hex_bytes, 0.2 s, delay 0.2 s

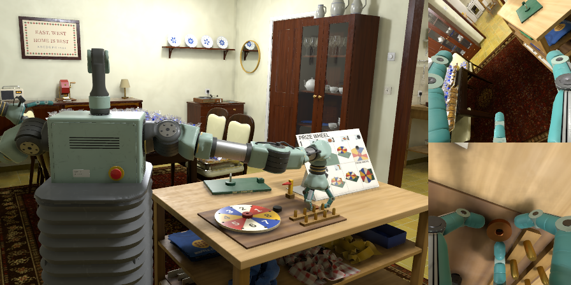R 415 565 1441, 0 100 0, 39 0 -92, 47, tips 0 -32 132, 27 16 132, -27 16 132. L -719 255 1607, 82 35 46, 41 21 -89, 142, tips 0 82 147, 71 -41 147, -71 -41 147. Base. Camera 572, 0 20 98, 100 -2 0

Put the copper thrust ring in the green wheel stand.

800800800800800800B8F80083980D7C57E980282D7E4802800800800800800800000800800800800800800800800800800800800
